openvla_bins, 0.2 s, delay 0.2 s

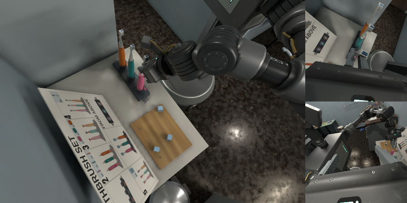R 50 -573 442, 64 75 19, -69 66 -28, 110. L -31 -116 581, -54 -10 83, 65 -68 34, 12. Base. Camera 1500, 12 -34 -93

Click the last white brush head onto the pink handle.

128 128 128 128 128 128 255 127 130 133 128 128 128 0 128 128 128
